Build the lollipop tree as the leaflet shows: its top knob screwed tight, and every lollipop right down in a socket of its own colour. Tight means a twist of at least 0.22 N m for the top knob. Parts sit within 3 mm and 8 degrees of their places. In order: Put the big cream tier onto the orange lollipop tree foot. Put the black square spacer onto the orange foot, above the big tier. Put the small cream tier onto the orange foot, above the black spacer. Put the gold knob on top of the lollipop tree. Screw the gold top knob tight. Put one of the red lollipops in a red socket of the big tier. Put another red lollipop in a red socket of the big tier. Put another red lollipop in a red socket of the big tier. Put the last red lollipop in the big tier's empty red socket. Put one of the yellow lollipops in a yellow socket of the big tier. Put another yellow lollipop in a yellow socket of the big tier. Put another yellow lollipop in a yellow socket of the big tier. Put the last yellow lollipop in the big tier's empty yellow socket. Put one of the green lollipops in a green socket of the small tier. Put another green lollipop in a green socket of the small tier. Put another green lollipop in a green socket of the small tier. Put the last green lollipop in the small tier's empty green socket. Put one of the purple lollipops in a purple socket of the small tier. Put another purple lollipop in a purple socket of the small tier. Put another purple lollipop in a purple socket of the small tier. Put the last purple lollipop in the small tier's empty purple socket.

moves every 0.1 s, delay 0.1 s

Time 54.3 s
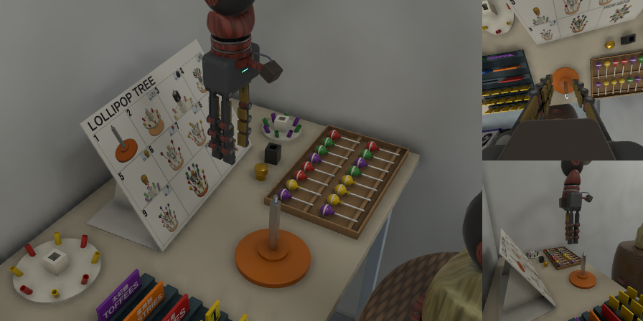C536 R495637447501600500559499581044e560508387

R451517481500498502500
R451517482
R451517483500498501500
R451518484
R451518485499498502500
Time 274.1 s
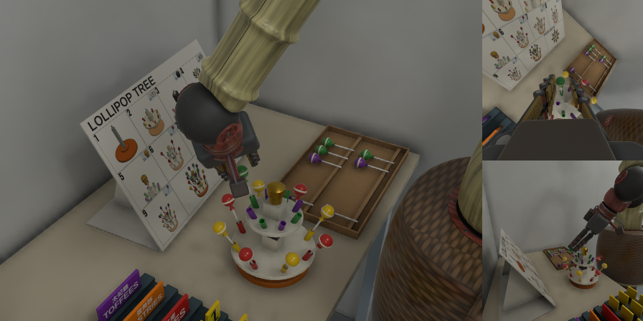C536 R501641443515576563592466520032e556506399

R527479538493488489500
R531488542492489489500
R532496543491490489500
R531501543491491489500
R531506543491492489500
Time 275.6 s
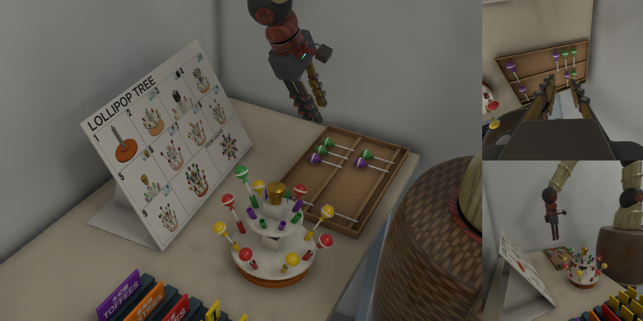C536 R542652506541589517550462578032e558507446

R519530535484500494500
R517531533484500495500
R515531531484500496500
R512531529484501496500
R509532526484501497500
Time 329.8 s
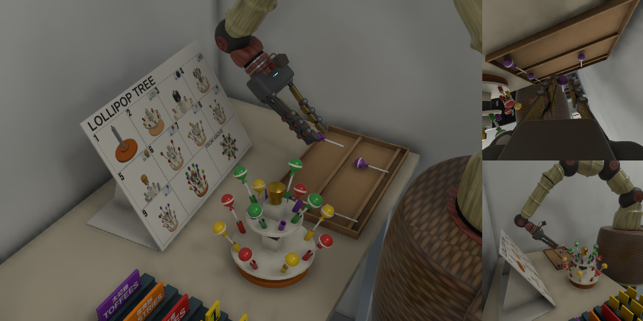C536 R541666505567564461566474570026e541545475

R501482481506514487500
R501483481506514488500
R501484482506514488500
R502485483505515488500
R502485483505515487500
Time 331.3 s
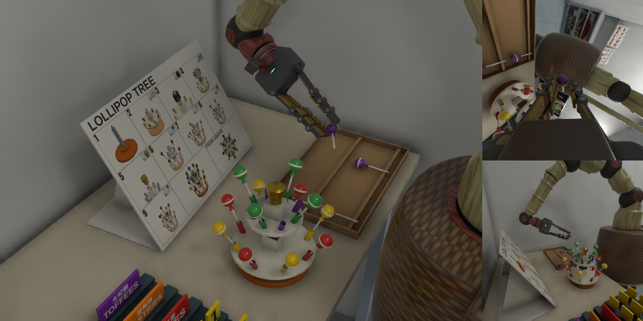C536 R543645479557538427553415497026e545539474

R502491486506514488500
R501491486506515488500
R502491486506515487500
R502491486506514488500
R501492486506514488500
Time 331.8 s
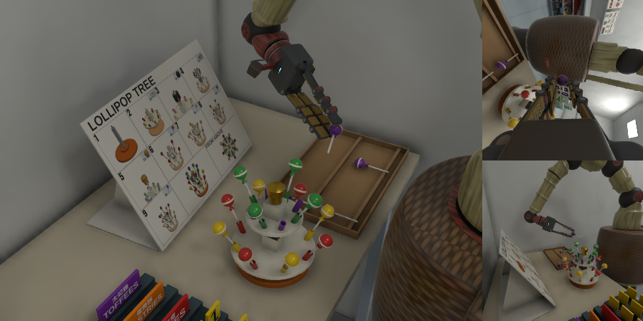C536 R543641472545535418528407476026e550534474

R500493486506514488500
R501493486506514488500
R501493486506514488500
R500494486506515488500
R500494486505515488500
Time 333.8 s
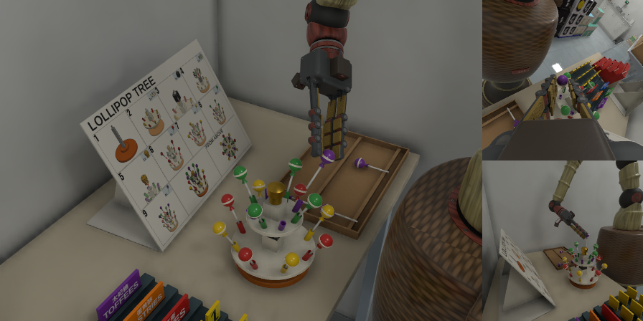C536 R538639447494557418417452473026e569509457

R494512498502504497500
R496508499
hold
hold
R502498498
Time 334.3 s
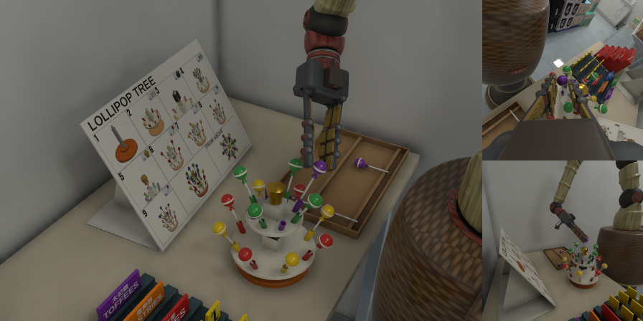C536 R535644447492561421412459478026e568510457

hold
hold
hold
hold
hold
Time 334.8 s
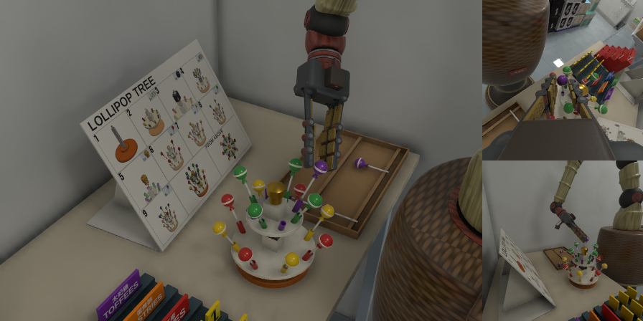C536 R536644446492561421412459477026e568510457

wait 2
R500502499
R499506499
R498508499
R497509499
R496510498
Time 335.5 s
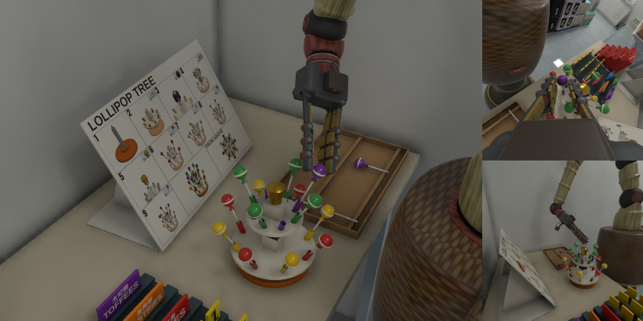C536 R535646446492561421412459477026e567512458

R496510498
R498505498
R500501499
hold
hold
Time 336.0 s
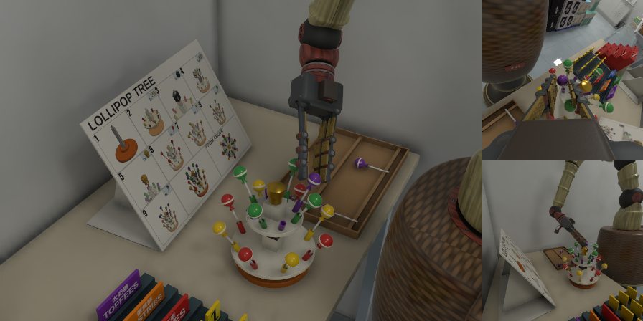C536 R533650446492561421412459477026e565514460

R500499499500500500514
R500499499500500500506
hold
hold
hold
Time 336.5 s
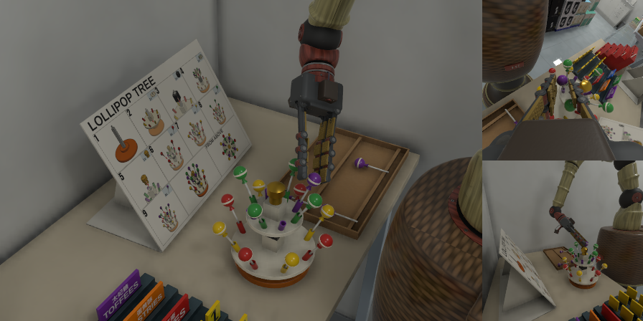C536 R533650446492560421412458478030e564515460

hold
R503494501
R505487504
R507483506499498502500
R506485506498494506500
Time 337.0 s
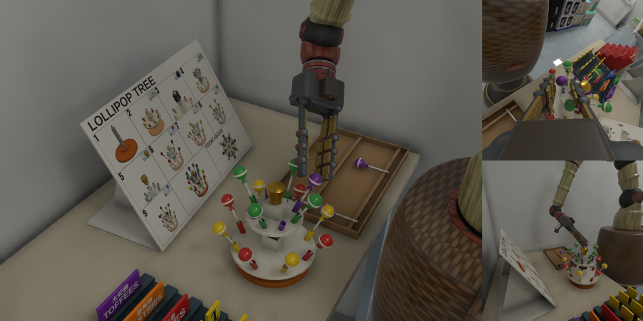C536 R534648447492560421412458478032e566513459

R505488507496490509500
R505491508494487511500
R505494508494486512500
R506495508494486512500
R507496508494487512500
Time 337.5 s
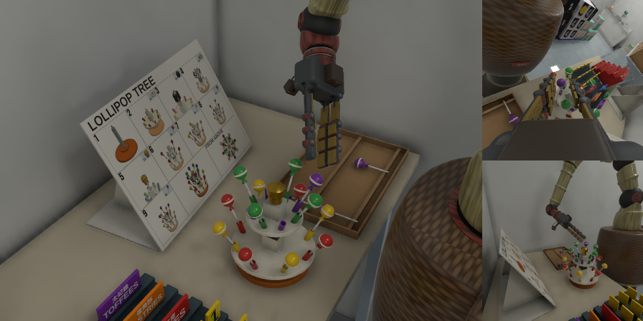C536 R537643451497553415425443467032e566515463

R507497509494487512500
R507498509494486513500
R507498510494486513500
R506499509494487512500
R507500509494487512500
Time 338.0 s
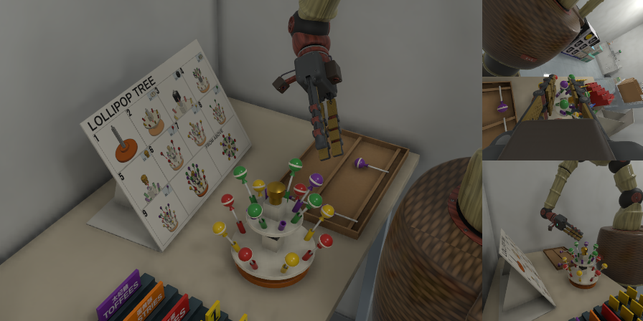C536 R540642457508544411450424458032e563522469

R507501509494486512500
R507501510495486512500
R506501510495487512500
R507501509494487512500
R507501509494487512500
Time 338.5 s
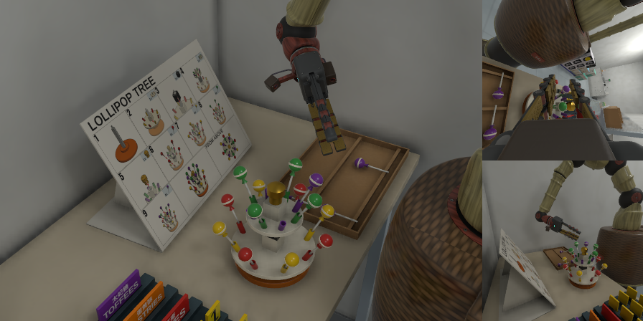C536 R543643463521537410479411459032e559529474

R507502510494486512500
R507502510494486513500
R507502509495487513500
R507502509495487512500
R508503510495486512500
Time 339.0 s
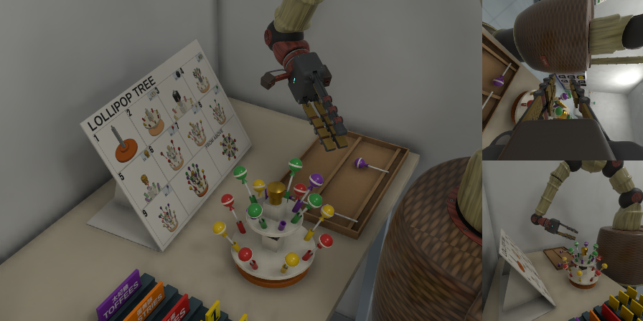C536 R547644469534534412510406468032e555535477

R508503510494486512500
R507503510494487512500
R507503510494487512500
R508504511495487513500
R508504511495486513500
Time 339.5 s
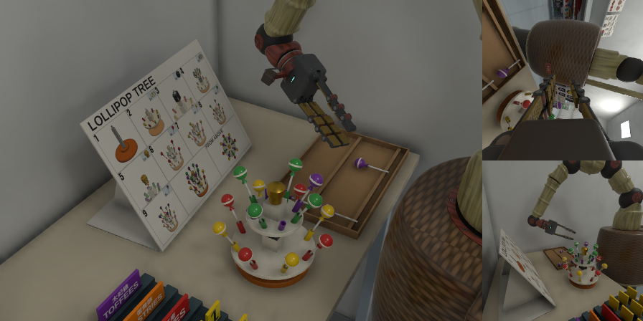C536 R550647475547533418537408484032e552539478

R508504511495486512500
R508504510494487512500
R508505511494487512500
R508505511495486512500
R508506512495486513500
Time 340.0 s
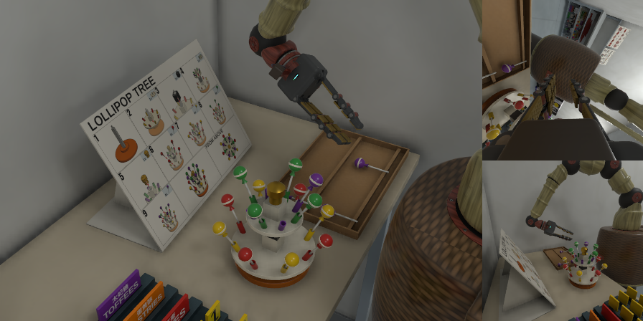C536 R554650481558537427559419505032e550540478

R509506512495487513500
R509506512495487513500
R509506512495487512500
R509507513495486512500
R509508513495486513500
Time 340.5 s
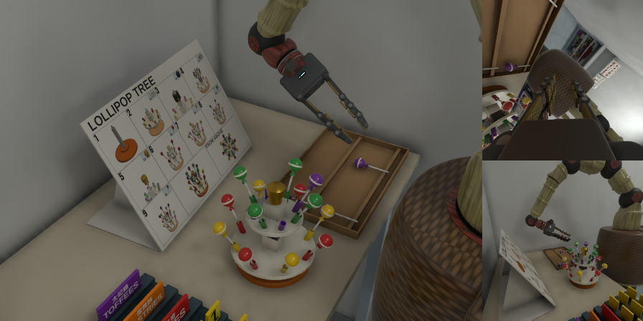C536 R559654488564545438572436529032e550539477

R509509513495487513500
R510510513495487512500
R509510514495486512500
R509511515495486513500
R509512515495487513500
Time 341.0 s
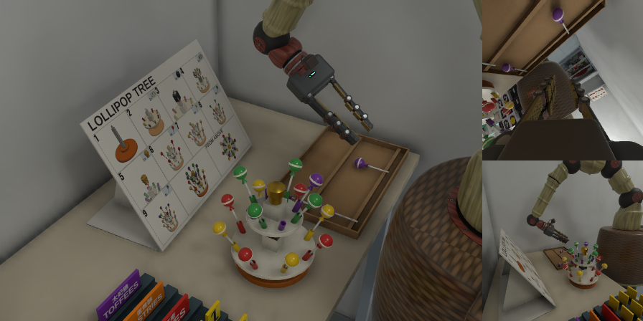C536 R564660496567554449574458553032e552538477

R510513515495487513500
R509514516495487513500
R508517516496486513500
R508519516496486513500
R507522516496487513500
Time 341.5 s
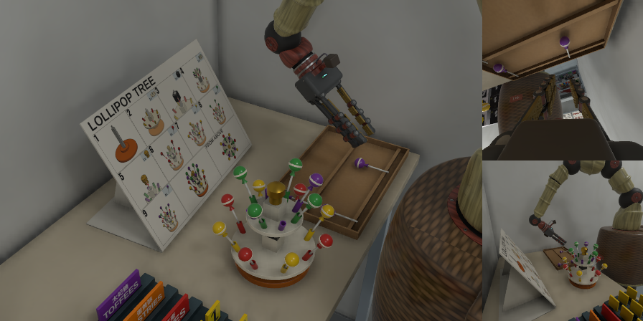C536 R568668505564565459566482573032e556538479

R506525515496487513500
R504525511497489510500
R502522505498493507500
R501515500499496504500
R500506499
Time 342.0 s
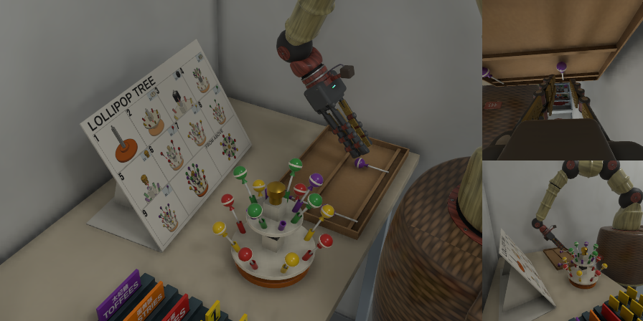C536 R571681512558574465552499585032e558543483

hold
hold
hold
hold
R500505498
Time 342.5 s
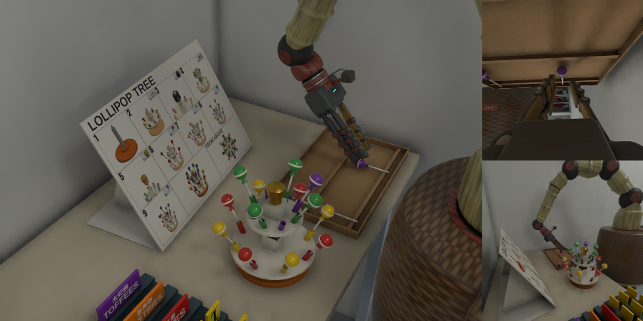C536 R571683512557575466551500586032e558544483

R499511498
R500513498500500499500
R500511499
R500507498
hold
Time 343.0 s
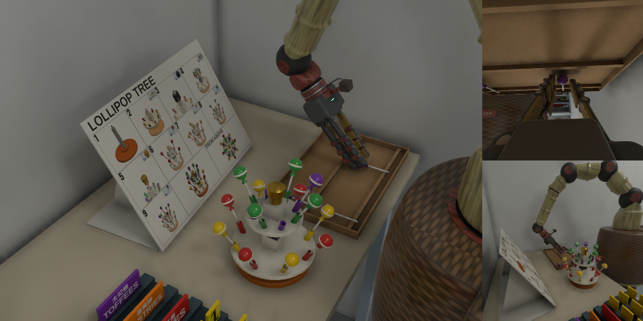C536 R570690512558574466551500586032e557549485

hold
hold
R500498499501500500491
hold
hold
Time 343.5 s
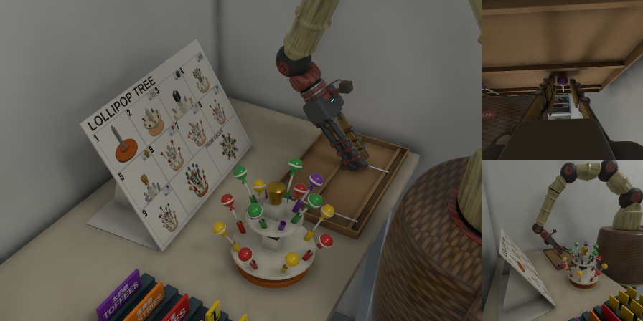C536 R570690512558574466551499586032e557549485

hold
hold
R501499499500500500493
hold
hold
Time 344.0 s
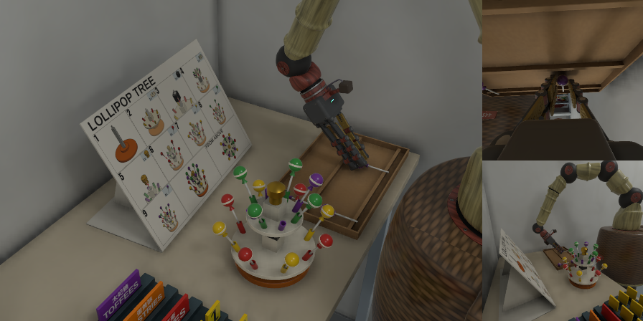C536 R570690512558574466551499586026e557549485

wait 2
R500489498
R500479498
R499472498498497501500
R498470496495494502500
R494469494492489502500
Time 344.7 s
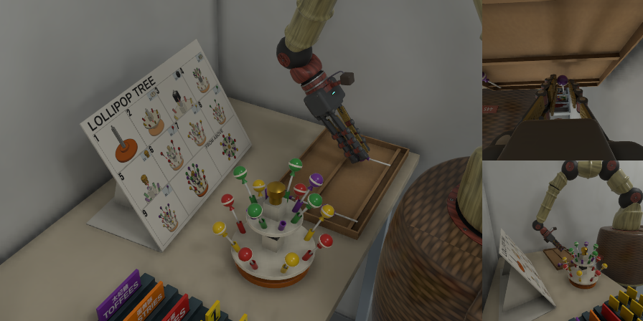C536 R570683512558574467549500587026e558544483

R491470492489486503500
R490472488488485503500
R489472487488485503500
R489472486488484503500
R489473485488484503500
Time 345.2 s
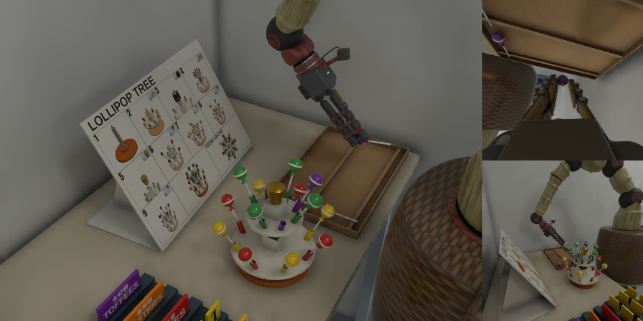C536 R566668508562572468526519595026e556533476

R488474484489485503500
R487475483489485503500
R488476482488485503500
R488476482488485504500
R487477482488485504500
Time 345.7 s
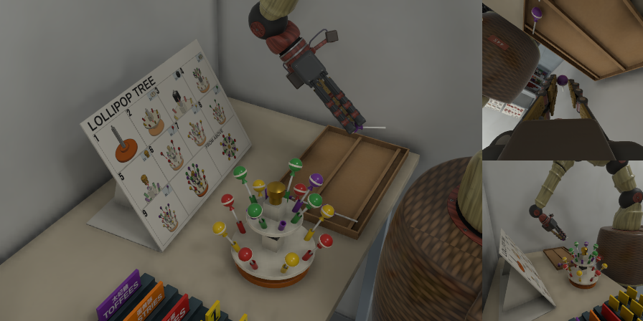C536 R559655500566569472496540592026e552524466

R487477481488485503500
R487478480488485503500
R487479479489485503500
R487479478489484503500
R487480477488484503500
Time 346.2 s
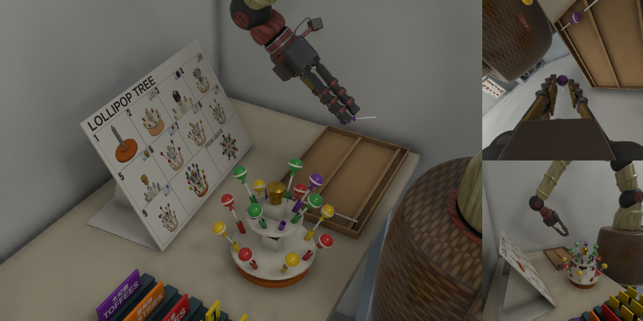C536 R552644490569568477469557576026e550515456

R487481478488485504500
R487482477488485503500
R487482476488485503500
R487483475488485503500
R487485475488485504500
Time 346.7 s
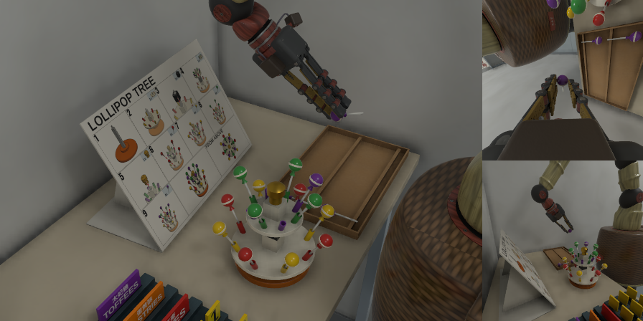C536 R544634477571568484446568550026e549508444

R487486475488485504500
R487487474489485503500
R488488473489485503500
R488489472488485503500
R488490472488485503500
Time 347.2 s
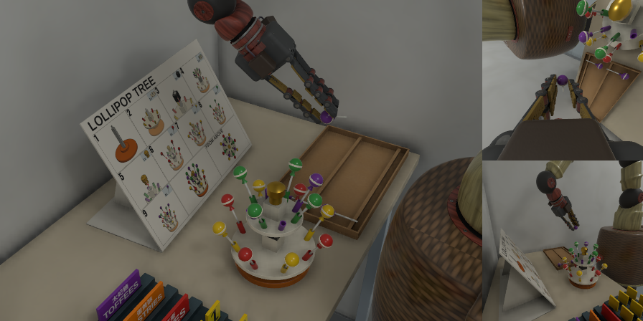C536 R537628463571570490432572517026e549502432

R488492472488485503500
R488493471488485504500
R489495471488485504500
R489497470488485503500
R489499470488485503500
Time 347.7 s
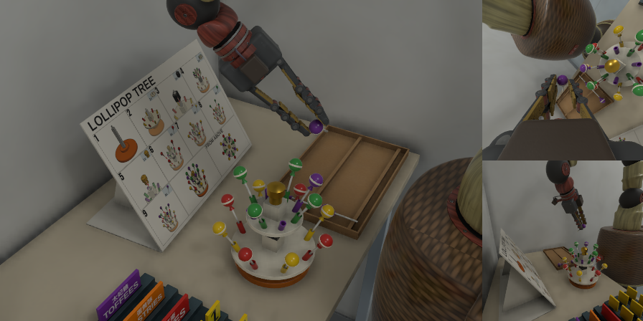C536 R530624448569572496429568482026e549498422

R489501470488485503500
R490503470488485504500
R491505470487485504500
R492508470487485504500
R492512471488485503500
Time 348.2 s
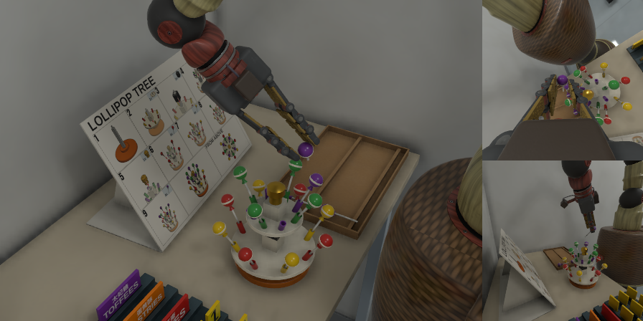C536 R523626432566575499436556448026e548497414

R492515473488485503500
R493518475488485504500
R495521481488486504500
R497523488489487503500
R497522497493491502500
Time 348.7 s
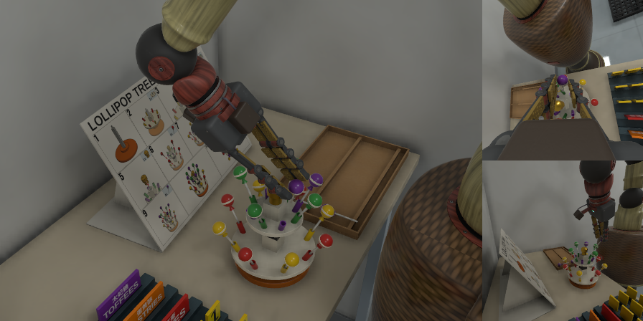C536 R519635418562578501452539421026e543500408

R499517503497496502500
R501509504
hold
hold
hold
